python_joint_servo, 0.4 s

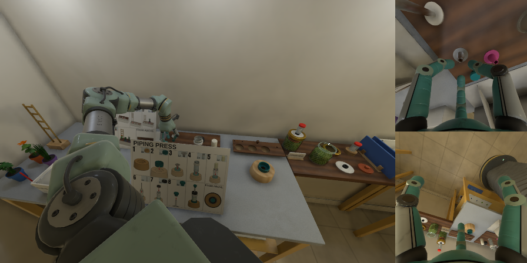R joints 104 -12 85 96 36 118 -68, 447 -442 345, 0 0 -100, -53 85 0, 142, tips 0 -82 147, 71 41 147, -71 41 147. L joints 98 77 -125 76 -102 76 -76, 402 612 95, 0 -1 -100, 62 -78 0, 32, tips 0 24 146, 21 -11 147, -21 -12 146. Torso joints 488. Base. Head 44 40. Camera 86 63 673, 54 54 -65, 70 -71 0
right.servo_j([1.822, -0.206, 1.488, 1.680, 0.623, 2.058, -1.183])
right.gripper.move(0.142)
right.move_thumb(0.000, -0.082, 0.147)
right.move_index(0.071, 0.041, 0.147)
right.move_middle(-0.071, 0.041, 0.147)
left.servo_j([1.710, 1.340, -2.180, 1.326, -1.781, 1.323, -1.329])
left.gripper.move(0.032)
left.move_thumb(0.000, 0.024, 0.146)
left.move_index(0.021, -0.011, 0.147)
left.move_middle(-0.021, -0.012, 0.146)
torso.move(0.488)
base.move(0.000, 0.000, 0.000)
head.move(0.776, 0.697)

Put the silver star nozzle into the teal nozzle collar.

right.servo_j([1.823, -0.206, 1.488, 1.682, 0.623, 2.057, -1.185])
left.servo_j([1.625, 1.318, -2.172, 1.289, -1.732, 1.233, -1.314])
left.move_thumb(0.000, 0.023, 0.147)
left.move_index(0.021, -0.012, 0.147)
left.move_middle(-0.020, -0.012, 0.147)
